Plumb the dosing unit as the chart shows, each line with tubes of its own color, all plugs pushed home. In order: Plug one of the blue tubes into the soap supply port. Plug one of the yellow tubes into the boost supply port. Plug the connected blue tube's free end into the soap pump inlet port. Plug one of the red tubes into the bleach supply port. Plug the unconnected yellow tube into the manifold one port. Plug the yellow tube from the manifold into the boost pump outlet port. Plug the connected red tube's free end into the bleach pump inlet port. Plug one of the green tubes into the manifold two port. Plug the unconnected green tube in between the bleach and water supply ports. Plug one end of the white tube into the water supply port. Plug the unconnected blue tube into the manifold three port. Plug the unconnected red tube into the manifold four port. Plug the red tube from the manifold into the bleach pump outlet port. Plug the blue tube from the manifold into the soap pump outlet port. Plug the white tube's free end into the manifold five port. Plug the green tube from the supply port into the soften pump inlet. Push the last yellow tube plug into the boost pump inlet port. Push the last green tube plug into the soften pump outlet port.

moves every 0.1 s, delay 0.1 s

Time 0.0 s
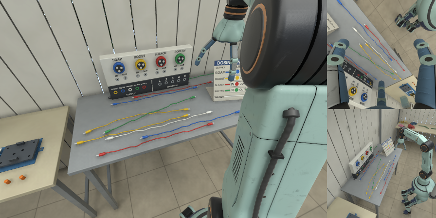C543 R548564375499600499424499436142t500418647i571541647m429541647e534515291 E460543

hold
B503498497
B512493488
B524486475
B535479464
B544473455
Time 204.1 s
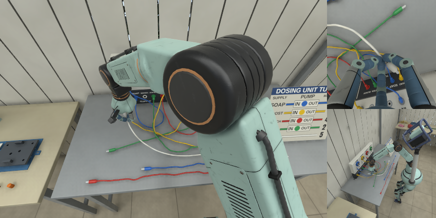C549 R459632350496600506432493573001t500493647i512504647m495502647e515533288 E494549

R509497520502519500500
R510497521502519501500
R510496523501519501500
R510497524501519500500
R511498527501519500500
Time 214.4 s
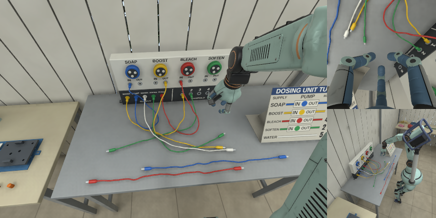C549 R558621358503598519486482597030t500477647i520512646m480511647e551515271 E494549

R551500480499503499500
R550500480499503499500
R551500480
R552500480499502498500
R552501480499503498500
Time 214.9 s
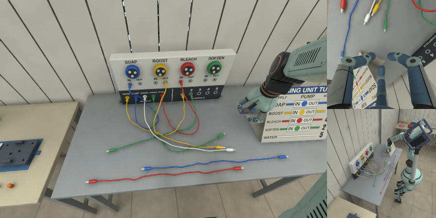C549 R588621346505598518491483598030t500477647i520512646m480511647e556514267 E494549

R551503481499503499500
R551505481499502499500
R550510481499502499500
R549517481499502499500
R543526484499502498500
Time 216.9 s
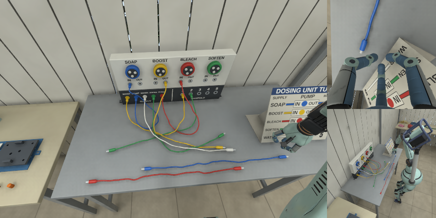C549 R634658334508599515498485599019t500483647i516510647m486508647e585530286 E494549

R499517508t500505500i495497500m505497500
R499513506t500505500i496497500m505498500
R499507503t500505500i495497500m505497500
R499502502t500505500i495497500m505497500
R498500505t500505500i495497500m505497500
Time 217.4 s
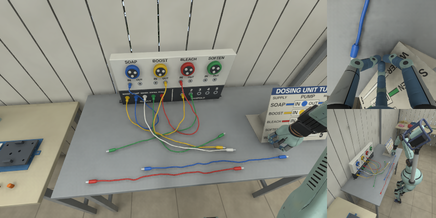C549 R633665337508599515498485599003t500491647i509505647m493504647e588535291 E494549

R496500509i495497499
R495500512t500505498i494497497m507496496
R496500513t500506497i493496496
R496500513
R496500513m507496496
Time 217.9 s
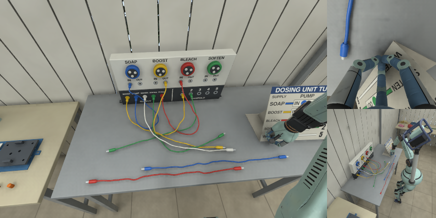C549 R631665343508598515498485599000t500493648i507504647m494504648e587536293 E494549

R496500513
R496500513
R496500513
R497500513
R497500513
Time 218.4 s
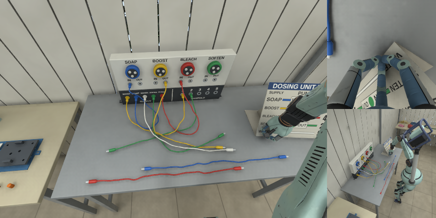C549 R629665350508599515498485599000t500493647i507504647m494504648e586538296 E494549

R496500513
R496500513t500505497
R497499512m506497496
R499497504
R501492492
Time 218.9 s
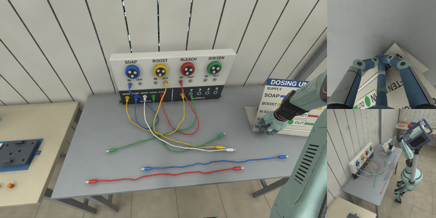C549 R628665356508598515498485599000t500493647i507504647m494504648e585540299 E494549

R502480481t500504498
R502471476
R502479483
R501493494
hold
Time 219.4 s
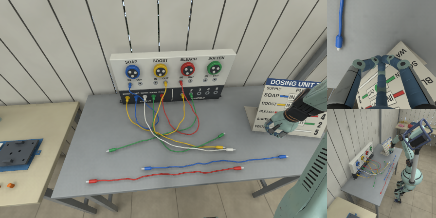C549 R629655348508598516498484599000t500493647i507504647m494504647e583532292 E494549

Ri495497497
R499499499m506497497
R498491496t500499499i499499498m501500498
R496480494500501500500t500489499i508504499m492505499
R490469492499504501500t500484500i513507500m486509500
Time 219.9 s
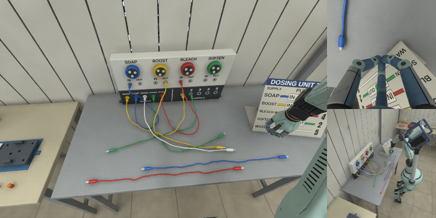C549 R628652347508598515498485599001t500492647i507504647m493504647e582531290 E494549

R483462492499508501500t500486500i512507500m487508500
R477458493498512501500
R474457494498515502500
R471461494498517502500m499500500
R469467493497518503500
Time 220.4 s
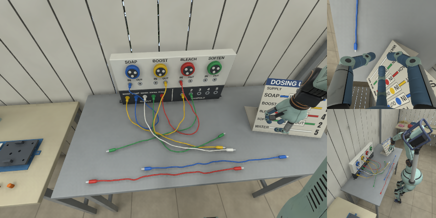C549 R619633343509599512515487598031t500476646i520511646m480513646e570521279 E494549

R466474493497519503500t500501500m500499500
R463482493498518503500
R461494493498518503500
R461504492498518504500
R463515493498518504500
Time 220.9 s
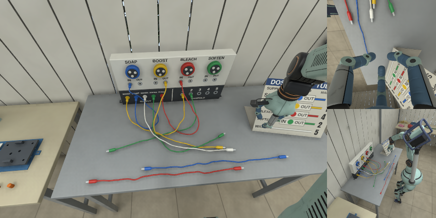C549 R600621339508600505548492587030t500477646i520511646m480512646e559515269 E494549

R466523494499518503500
R469531495499518504500
R472538495500518504500
R475543495500517504500
R477544495500515503500
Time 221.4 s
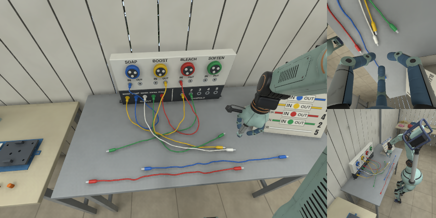C549 R580638335503600501577497564030t500477646i520511646m480512646e557516272 E494549

R481540496500511502500
R485534497500507502500
R490528498
R495521499
R498511500501500500500
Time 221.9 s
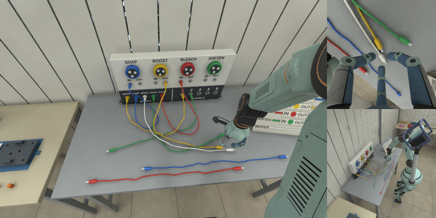C549 R572657333500600500586500551030t500477646i520511646m480512646e558522284 E494549

hold
hold
hold
R500489499
R498478499500499500500
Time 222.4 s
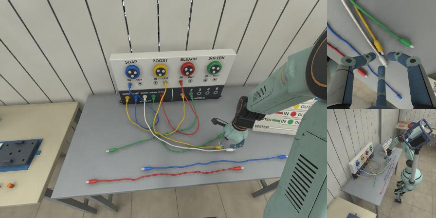C549 R571658333500600500586500551030t500477646i520511646m480512646e558523286 E494549

R494469498500493500500
R490467497500487500500
R488468496500483500500
R487471495499481500500
R488475495499482500500
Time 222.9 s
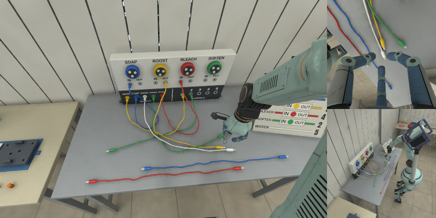C549 R567641331500600501573499568030t500477646i520511646m480512646e554516273 E494549

R487477496499482500500
R487479496499481500500
R486481496499481500500
R485484495500481500500
R484486495500481500500
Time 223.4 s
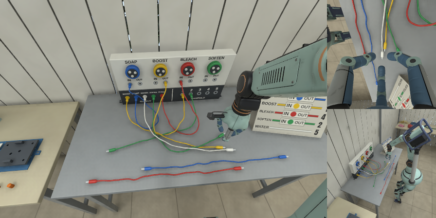C549 R560629329500600500545500589030t500477646i520511646m480512646e551512262 E494549

R483488495499482500500
R483489495499482501500
R483491495500482501500
R483493495500482500500
R482494494500481500500
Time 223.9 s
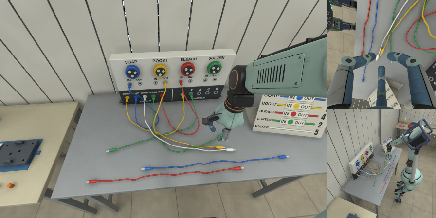C549 R551624326500600500515500599030t500477646i520511646m480512646e550510255 E494549

R482495494500481500500
R482496495500482500500
R482497495499482500500
R482498495499481501500
R482498495500481501500
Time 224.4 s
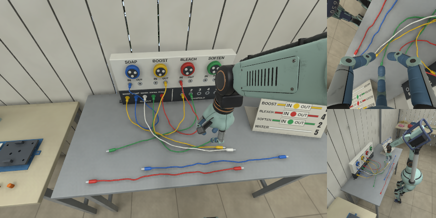C549 R541621323500600500476500597030t500477646i520511646m480512646e549510251 E494549

R482499495500481500500
R482500495500481500500
R482500495500482500500
R482500494500482500500
R482500494499482500500
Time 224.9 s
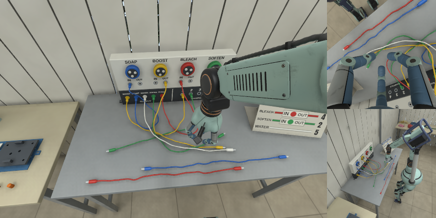C549 R532621320500600500447500585030t500477646i520511646m480512646e550510250 E494549

R482501495499481501500
R482501495500481501500
R482501495500481500500
R481502494500481500500
R481504494500481500500
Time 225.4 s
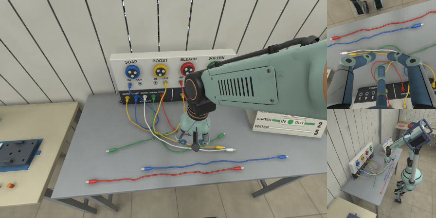C549 R521621317501600500418500558030t500477646i520511646m480512646e549510250 E494549

R481505495500482500500
R482505495500482501500
R482506495499482501500
R482508494499482500500
R482510495500481500500
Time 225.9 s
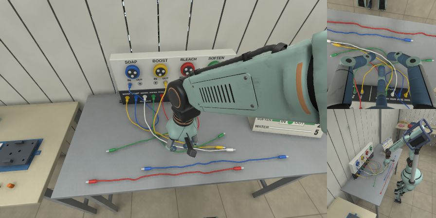C549 R511624314500600500404500526030t500477646i520511646m480512646e548510253 E494549

R482512495500481500500
R483513495500482500500
R483515495500481501500
R484517496500481501500
R485519496500482500500
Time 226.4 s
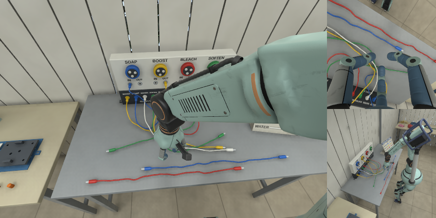C549 R503630311501600500400501494030t500477646i520511646m480512646e543512259 E494549

R487521496500482500500
R486524496500481500500
R486525496500482501500
R486527496500482501500
R486530496500484500500
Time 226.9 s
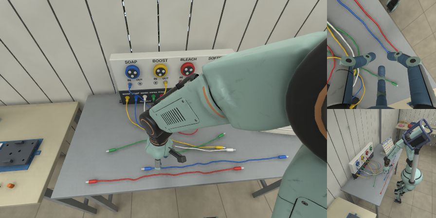C549 R495643309501600500408500460030t500477646i520511646m480512646e535515267 E494549

R487531496500487500500
R491527497501493501500
R495521498
R498511498500500500500
R500504499
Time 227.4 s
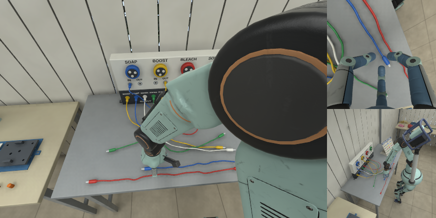C549 R489658307500600500418500443030t500477646i520511646m480512646e525521276 E494549

hold
hold
R499507503500499501500
R499515506
R499517507
R500516505501499500500
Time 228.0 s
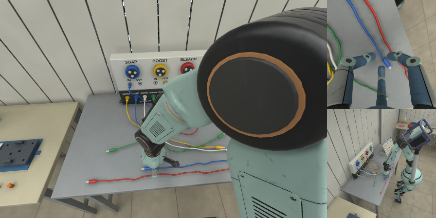C549 R489662308500600500418500442030t500477646i520511646m480512646e522524279 E494549

R501514502
R501511500
R500505500
hold
R500500500
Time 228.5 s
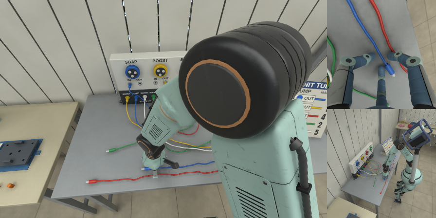C549 R489668309500600500419500442030t500477646i520511646m480512646e519527283 E494549

hold
Rt500504500i496498500m504498500
R500501500
R500502500t500505500m504498500
R499503500t500504500i496498500m504497500
R499504500t500504500m504498500
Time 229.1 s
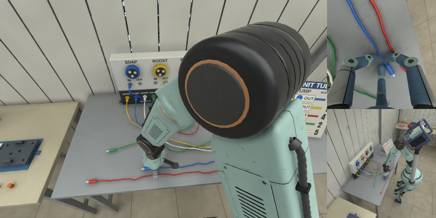C549 R489668309500600501419500442022t500482646i517509646m484510646e519527284 E494549

Rt500504500m504498500
R499504500t500504500i497498500m504498500
Rt500504501i497498501
R499504500t500504501i497499501m503498501
R499504500t500504501i497499501m503498501
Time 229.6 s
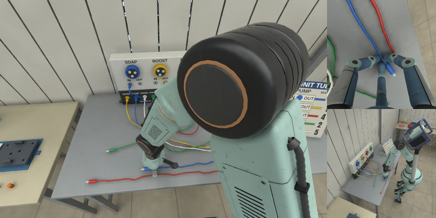C549 R489668309500600501419500442010t500488646i512507646m489507646e519528284 E494549

R498504500t500505500i496498500m504497500
Rt500506500i495497500m505497500
R498505500t500507499i494498499m506497499
R498503499t500502499i498500499m507497499
R498502499m508496498
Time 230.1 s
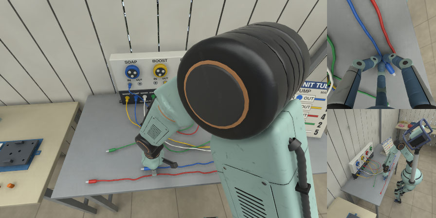C549 R488668310500600501419501442006t500491648i511506648m491505648e518527284 E494549

R499497499m508496498
R500492499t500506498i494497498m506498497
R501486500t500510495i487494493m511494492
R501484500t500515492i481491489m516491488
R500489500t500515491i479490487m518490487
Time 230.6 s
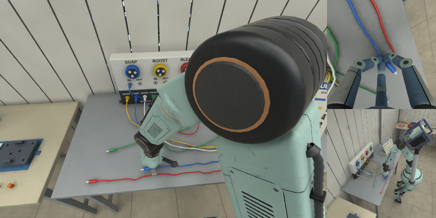C549 R488663309500600501419500442001t500493647i512506648m495502647e520525281 E494549

Ri480490488
Rt500514492
hold
hold
R498492499
R494482499
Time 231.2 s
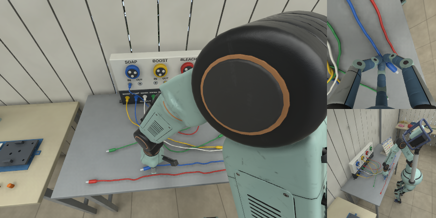C549 R488662309500600501419500442001t500493647i512505647m496503647e522524280 E494549

R482474498500502501500
R470471497499504501500
R461471496499505500500
R455473495500506500500
R452474495500507500500
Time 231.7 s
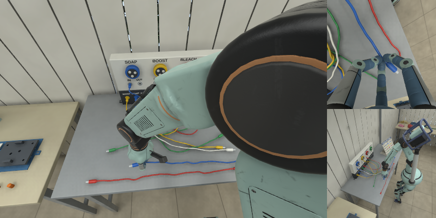C549 R476648308499600500416500446000t500493647i512505647m496503647e523520273 E494549

R451475495499507501500
R451475495499508501500
R452476495500508501500
R452476495500508501500
R453476495500509501500
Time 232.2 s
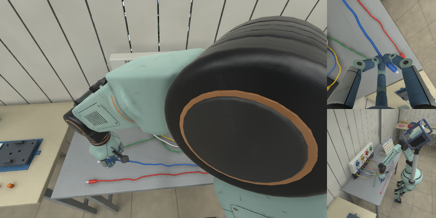C549 R449634305499600501409500458000t500493647i512505647m496503647e514523271 E494549

R459471496500510501500
R468468496500510501500
R498475499499510501500
R533486503499511501500
R553494505500511501500
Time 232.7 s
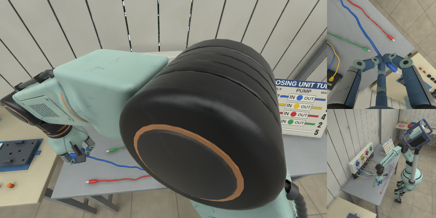C549 R431621302499600501404499473000t500493647i512505647m496503647e508525269 E494549

R556498504500511501500
R555500504500511500500
R553500505500511500500
R555500506500512500500
R556500505500512500500
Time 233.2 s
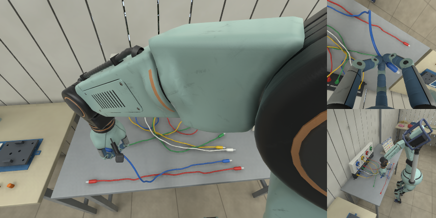C549 R459618305497600501400497494000t500493647i512505647m496503647e529515264 E494549

R555500504500512499500
R554500505500512499500
R555501505500512499500
R555500505500512499500
R555500505500512499500
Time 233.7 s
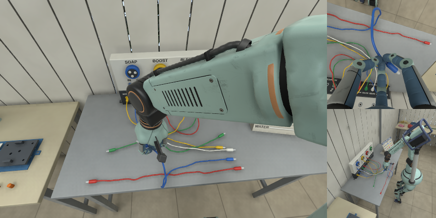C549 R489618308496600502402496517000t500493647i512505647m496503647e546510254 E494549

R554500505501512499500
R555500505501512499500
R555500505500512499500
R555500505500512499500
R555500505501512499500
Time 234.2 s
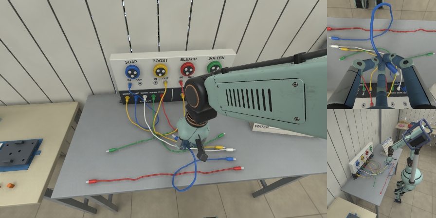C549 R521618311496600503409495541000t500493647i512505647m496503647e553509242 E494549

R554500507501512499500
R555501509500512499500
R551504517500511499500
R546508526500511498500
R535513537500511498500
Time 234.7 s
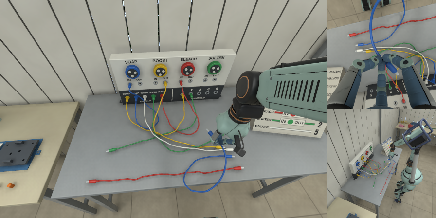C549 R548619315495600504419494559000t500493647i512505647m496503647e549509241 E494549

R522517546500511499500
R510519551501510499500
R501520551501509499500
R496520552501509500500
R495521554501510500500
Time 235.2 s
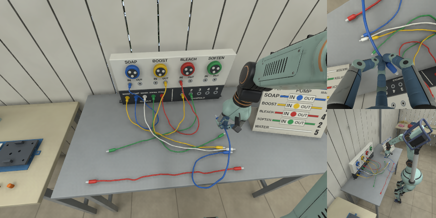C549 R561627337497600505433495574000t500494647i512505647m496503647e552514267 E494549

R495521553502509500500
R494521553502508500500
R494521553501508500500
R494522552501508500500
R495524551502507500500
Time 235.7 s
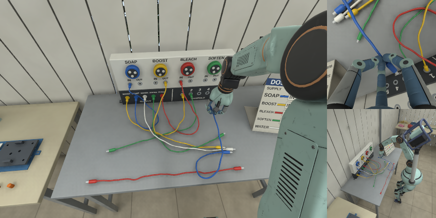C549 R558639368498600506448494585000t500494647i512505647m496503647e553527293 E494549

R495525550502506500500
R495524544501505500500
R495523536501503500500
R496519528
R497515521
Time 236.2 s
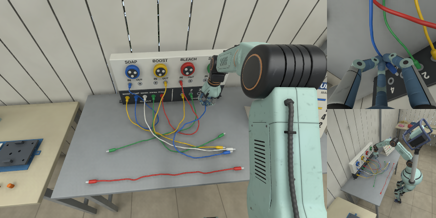C549 R556652392499600506457494590000t500494647i512505647m496503647e553546312 E494549

R498510512501500500500
hold
hold
hold
R500500501
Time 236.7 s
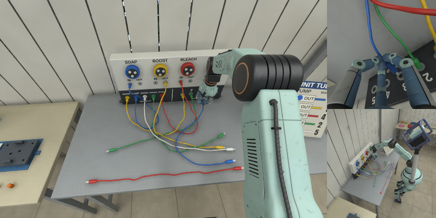C549 R555656398499600507457493590000t500494647i512505647m496503647e553552316 E494549

R499502504501502500500
R497503506500503500500
R497503507
R498502507500501500500
R499501506
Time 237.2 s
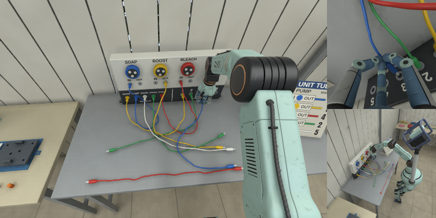C549 R554657399499600507460493591000t500494647i512505647m496503647e552554318 E494549

R500502505
R501502504
R501501504501500501500
R500499502504504501500
R499498500507507502500
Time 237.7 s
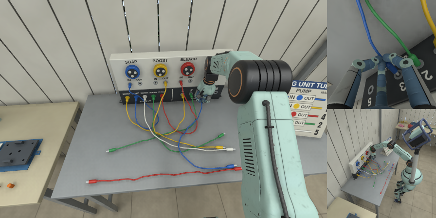C549 R554658402499600508460493591000t500494647i512505647m496503647e552557319 E494549

R498495500509508502500
R499495501509508502500
R499497502506505501500
R500499504
R499500506
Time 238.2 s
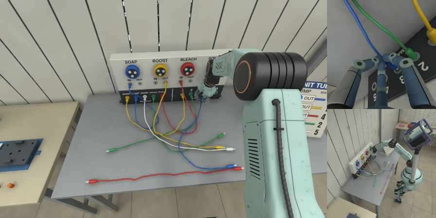C549 R553656403498598521473479594000t500493647i512504647m495503647e552550315 E494549

R499500507
hold
hold
hold
R500499506t500521487i473487481m524486480
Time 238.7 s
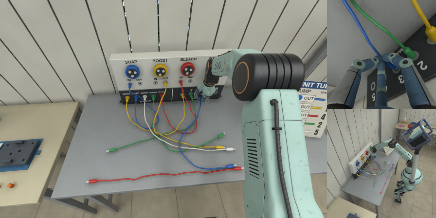C549 R553656404498598521473480594000t500493647i512504647m495502647e552551316 E494549

R500499508t500524485i469485477m528484476
R499500510t500524484i469485476m529484475
R499500510
R499500511t500525484
R499499512
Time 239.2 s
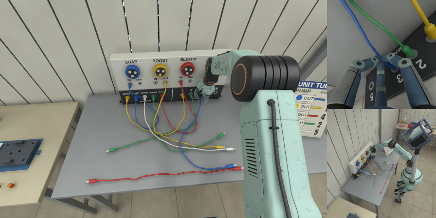C549 R553656406498598520473480594000t500492647i510501646m495500647e552553318 E494549

R499499512
R499500510t500526483
Ri471490478
R500500508
R500500504
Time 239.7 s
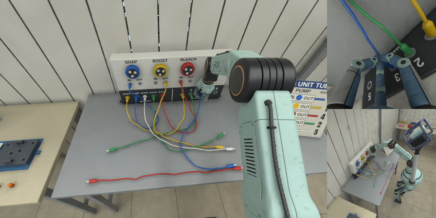C549 R553656408498598520473480594000t500491648i510499646m495499646e552555319 E494549

R500500500
R501501496
R501500494
R501501495
R500501498
